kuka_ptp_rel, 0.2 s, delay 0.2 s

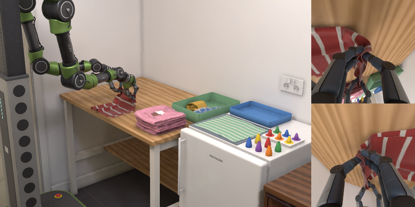R joints -17 5 84 -16 -28 -148, 619 -56 93, 35 21 -91, -93 4 -35, 0, tips 0 -8 145, 12 3 147, -12 3 147. L joints -11 3 87 -5 -27 -161, 619 99 95, 36 -21 -91, 93 4 36, 0, tips 0 6 144, 12 -6 148, -12 -5 147. Torso joints 746. Base. Camera -856 -2229 956, 57 75 -33, 80 -61 0

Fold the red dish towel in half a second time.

R: PTP_REL {A1 0.74, A2 5.32, A3 -10.16, A4 1.10, A5 2.60, A6 -0.75}
L: PTP_REL {A1 0.42, A2 4.95, A3 -9.56, A4 0.67, A5 2.68, A6 -0.51}
